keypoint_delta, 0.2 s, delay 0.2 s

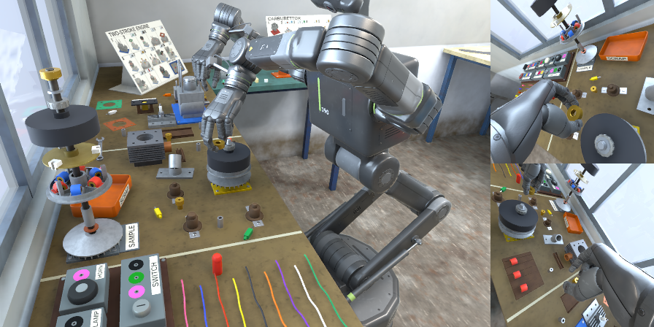R -108 348 1105, 0 100 0, -63 0 -78, 11, tips 15 28 124, 15 65 125, 6 43 74, -10 40 66, -21 39 59. L -63 395 789, 0 100 0, 58 0 81, 25, tips 15 -25 125, 24 -64 126, 7 -66 126, -10 -43 56, -22 -42 51. Base. Camera 555, 1 50 87, 100 -1 0

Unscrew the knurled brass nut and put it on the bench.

R500500500503499504498499497t500500500i500501500m500500500l501500499 L488513464502500469496500529t502484496i498509497m500506498r500501500l501500500 B500500500
